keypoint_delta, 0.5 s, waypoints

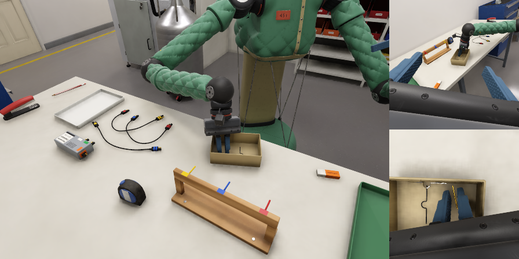R 66 557 560, 4 90 -43, -100 0 -9, 13. L 554 266 677, -96 16 -24, -16 40 90, 110. Camera 577, -3 62 78, 100 5 0

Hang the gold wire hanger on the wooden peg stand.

R501503499487500499512500501 L500500500500500500500500500
